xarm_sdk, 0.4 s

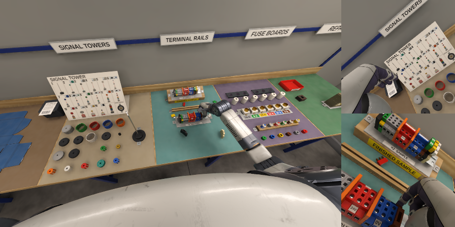R 542 -287 53, -1 8 -100, 100 2 -1, 31, tips 15 13 124, 15 73 125, 7 45 63, -11 43 56, -22 42 51. L 378 506 522, 0 0 -100, -100 0 0, 96, tips 15 12 123, 21 -106 124, 4 -106 125, -13 -107 122, -28 -104 102. Base. Head -9 54. Camera 122 -11 703, 58 -9 -81, -15 -99 0
right.set_servo_cartesian([541.7, -287.1, 53.5, -179.5, -4.3, 90.9])
right.set_gripper_position(275)
right.move_thumb(15.2, 13.1, 124.4)
right.move_index(15.2, 73.1, 125.1)
right.move_middle(6.6, 45.2, 62.7)
right.move_ring(-10.5, 43.0, 55.6)
right.move_little(-22.2, 41.9, 50.7)
left.set_servo_cartesian([378.1, 505.8, 521.8, 180.0, 0.0, -90.1])
left.set_gripper_position(850)
left.move_thumb(15.0, 12.0, 123.1)
left.move_index(21.1, -105.6, 124.2)
left.move_middle(4.0, -106.2, 125.3)
left.move_ring(-12.6, -106.9, 121.5)
left.move_little(-28.2, -104.4, 102.2)
base.move(0.0, 0.0, 0.0)
head.move(-8.5, 54.4)

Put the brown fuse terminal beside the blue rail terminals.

right.set_servo_cartesian([542.5, -286.3, 52.0, -179.7, -4.2, 91.0])
right.set_gripper_position(293)
right.move_thumb(14.9, 10.9, 124.4)
right.move_index(14.9, 75.3, 125.1)
right.move_middle(6.6, 44.3, 63.1)
right.move_ring(-10.7, 43.4, 55.3)
right.move_little(-21.6, 41.3, 51.0)
base.move(0.0, -0.1, 0.0)
head.move(-8.4, 54.4)
